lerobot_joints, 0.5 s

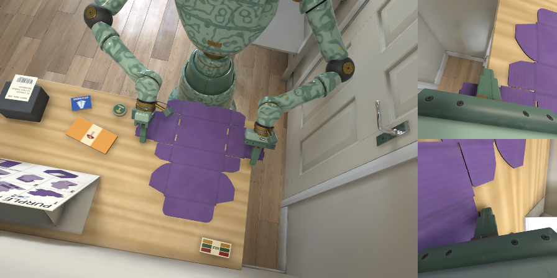R joints 60 35 -77 94 42 -73 -3, 596 -165 15, 66 4 -75, 75 4 66, 0. L joints 58 47 -77 101 39 -70 91, 576 251 16, 68 4 -73, 6 -100 0, 0. Torso joints 339. Base. Camera 933 38 948, -40 3 -92, -21 97 13
{"right_j1.pos": 59.9, "right_j2.pos": 35.2, "right_j3.pos": -76.9, "right_j4.pos": 94.2, "right_j5.pos": 42.4, "right_j6.pos": -72.6, "right_j7.pos": -3.4, "right_grip.pos": 0, "left_j1.pos": 57.8, "left_j2.pos": 47.5, "left_j3.pos": -77.1, "left_j4.pos": 100.9, "left_j5.pos": 39.3, "left_j6.pos": -69.7, "left_j7.pos": 91.1, "left_grip.pos": 0, "t1.pos": 338.6, "forward.pos": 0.0, "left.pos": 0.0, "turn_left.pos": 0.0}

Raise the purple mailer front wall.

{"right_j1.pos": 57.5, "right_j2.pos": 38.0, "right_j3.pos": -76.8, "right_j4.pos": 101.0, "right_j5.pos": 41.6, "right_j6.pos": -76.5, "right_j7.pos": 0.4, "right_grip.pos": 0, "left_j1.pos": 55.1, "left_j2.pos": 50.2, "left_j3.pos": -76.8, "left_j4.pos": 107.4, "left_j5.pos": 38.3, "left_j6.pos": -73.3, "left_j7.pos": 94.8, "left_grip.pos": 1, "t1.pos": 338.2, "forward.pos": -0.2, "left.pos": 0.0, "turn_left.pos": 0.0}
